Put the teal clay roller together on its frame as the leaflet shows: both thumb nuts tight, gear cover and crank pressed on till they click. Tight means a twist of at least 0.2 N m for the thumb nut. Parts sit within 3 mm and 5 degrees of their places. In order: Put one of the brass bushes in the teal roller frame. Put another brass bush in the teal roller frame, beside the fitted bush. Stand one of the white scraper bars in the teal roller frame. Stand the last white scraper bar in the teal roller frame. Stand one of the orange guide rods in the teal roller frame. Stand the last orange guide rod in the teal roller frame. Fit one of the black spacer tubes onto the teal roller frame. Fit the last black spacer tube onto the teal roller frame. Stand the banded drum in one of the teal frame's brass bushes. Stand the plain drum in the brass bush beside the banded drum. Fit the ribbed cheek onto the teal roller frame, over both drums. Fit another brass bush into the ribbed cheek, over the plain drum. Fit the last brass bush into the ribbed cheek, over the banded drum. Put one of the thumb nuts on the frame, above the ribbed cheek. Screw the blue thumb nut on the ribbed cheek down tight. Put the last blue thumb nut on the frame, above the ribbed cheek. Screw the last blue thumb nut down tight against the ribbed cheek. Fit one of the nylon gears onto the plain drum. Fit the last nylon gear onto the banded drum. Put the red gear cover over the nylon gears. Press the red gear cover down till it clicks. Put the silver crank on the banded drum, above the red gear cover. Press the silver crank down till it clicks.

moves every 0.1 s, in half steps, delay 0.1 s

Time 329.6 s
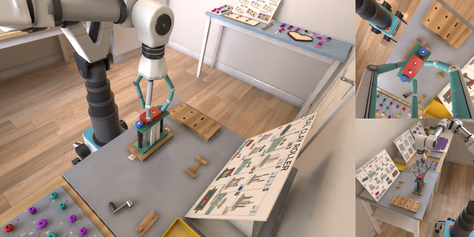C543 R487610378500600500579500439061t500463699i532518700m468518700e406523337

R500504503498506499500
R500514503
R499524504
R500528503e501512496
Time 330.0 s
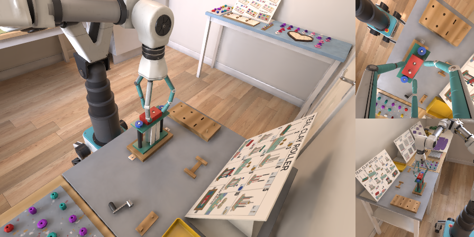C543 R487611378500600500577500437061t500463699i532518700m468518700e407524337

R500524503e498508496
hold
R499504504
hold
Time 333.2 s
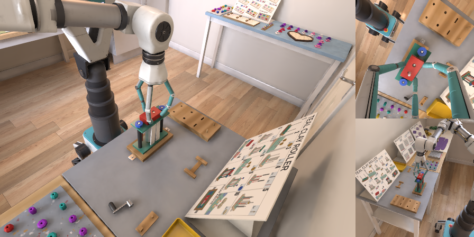C543 R487614378500600500577499437053t500464700i527517699m474517699e407524337

Rt500497500i503501500m497501500
Rt500499500i504501500m496502500
Rt500501500
hold
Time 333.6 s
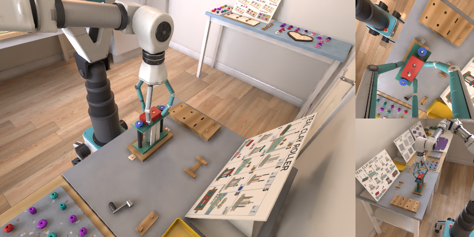C543 R487614378500600500577500437060t500463700i531518699m469519699e407524337

R499482504m499500500
R499458504
R497430497498504499500m499500500
R491410485497510497500
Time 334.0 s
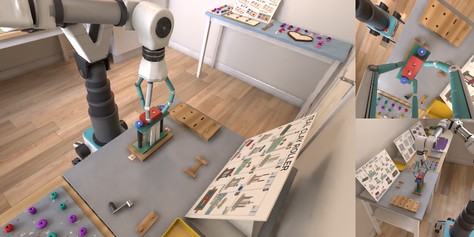C543 R487608378500600499577499436060t500463700i531518699m469519699e406522338

R484414469495520493500
R475438454492528491500e439476499
R469470444489536488500
R468496438487538487500
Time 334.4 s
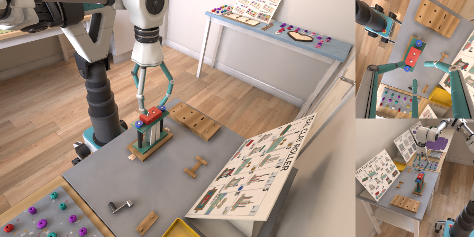C543 R483597368506600494564492424061t500463700i531518699m468519699e396517338

R468516435487540484500
R467530432488540483500
R466540434490542481500
R466548434490540481500
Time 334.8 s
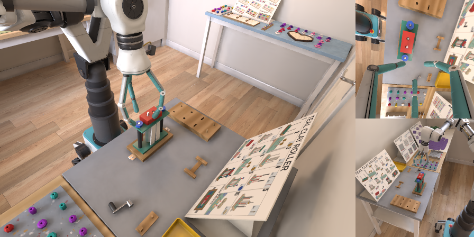C543 R478602356514598485542481412061t500463700i531518699m468519699e384522335

R468552435491540480500
R468558435491540480500e429554489
R466560434492540478500e427560492
R465564435492538478500e427564495
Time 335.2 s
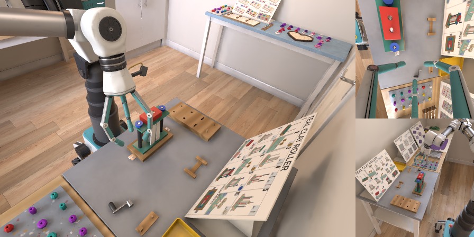C543 R474611345520595478521474406061t500463700i532518699m468519699e373531333

R466568434493538477500e424566498
R466572434495538475500
R468574435496538473500
R468576435496536473500
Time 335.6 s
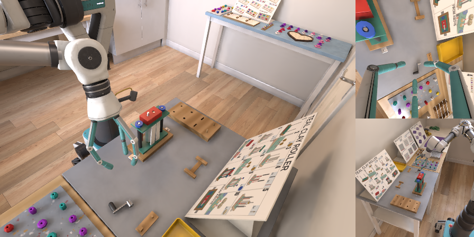C543 R468624332527591470495470405061t500463700i532518699m468519699e361542333

R466580434496536473500e432576514
R466584434497536472500
R470578442497532475500
R477564458498522480500
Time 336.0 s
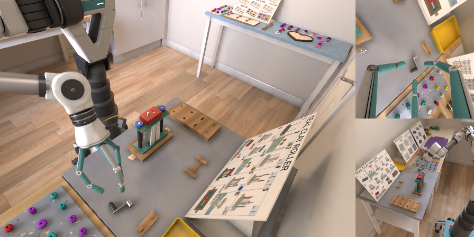C543 R463638320534586462470472409061t500463700i532518699m468519699e351554335

R486544476497514487500e474530510
Re485520506
hold
hold
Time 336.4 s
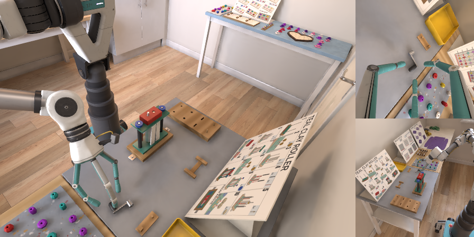C543 R462644316536584459463473411061t500463700i532518699m468519699e349558336

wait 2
R500498503t500507499i496497500m504497500
Rt500512499i491494500m509494500
Rt500512500i490494500m510494500
Rt500500501i496498500m505497500
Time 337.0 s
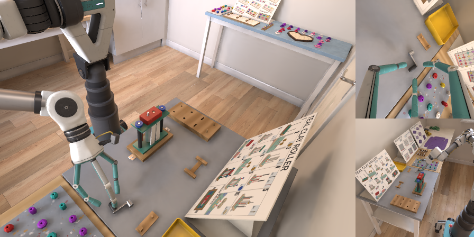C543 R462644316536584459463473411044t500473699i525514699m474515699e349558336

Rt500504499i494497499m506497499
Rt500503500i498499500m501499500
Rt500502500m501499500
Rt500505499i494497499m506496499
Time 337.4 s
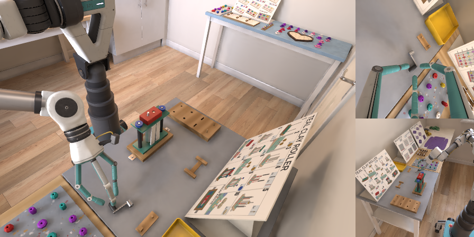C543 R462644316536584459463473411033t500477699i520511699m480511699e349558336

Rt500501500i499500500m500500501
Rt500505499i495497499m505498499
R501506498t500499501i502501501m499501501
R508520491
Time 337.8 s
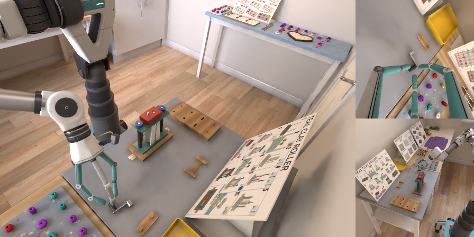C543 R462644316536584459463473411025t500481699i516509699m483510699e349558336

R509532489m498501501
R508534494
R503526500500498500500
hold
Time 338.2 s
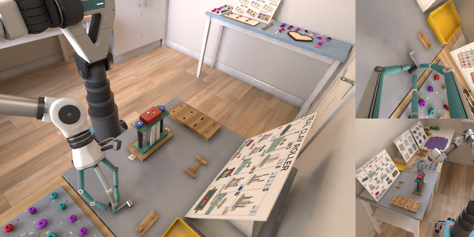C543 R463649314536584459463473411029t500479700i518511699m482510700e351559335

hold
hold
Rt500502500i498499500m502498500
Rt500504500i496497500m504497500
Rt500504500m504497500
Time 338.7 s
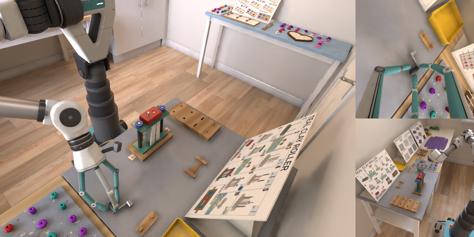C543 R463650315536584459464473411024t500482699i516510699m484509699e351560335

Rt500504500i496498500m504497500
Rt500504500i496498500m504497500
Rt500504500i496498500m504497500
Rt500499500i499500500m499500500
Rt500503499i495497498m505496498
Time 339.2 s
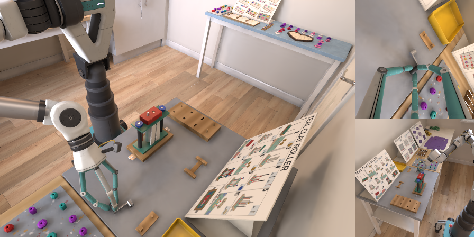C543 R463650315536584459464473411016t500486699i513507700m487508700e351560335

Rt500508497i489494495m511493495
Rt500507498i491495497m509494497
Rm509494497
Rt500507498i491495497m510493496
hold
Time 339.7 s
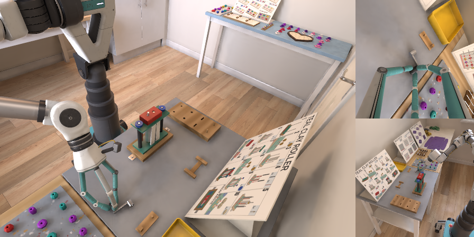C543 R463650315536584459463473411013t500487699i511506699m489507699e351560335

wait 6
R499498502
R499494502
R500488503m509492496
R500482503
R500472503i495497498
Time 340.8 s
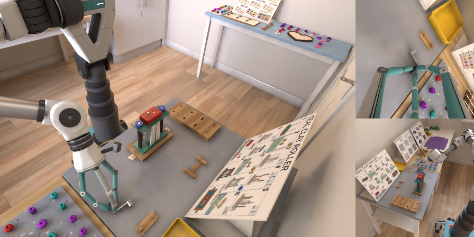C543 R463649315536584459464473411011t500487699i509505698m489507699e351559335

R500464503
R500450503t500508498i499500500m509491496
R502438507502500501500t500505498i502502501m505492497
R509422518508500509500m505491497
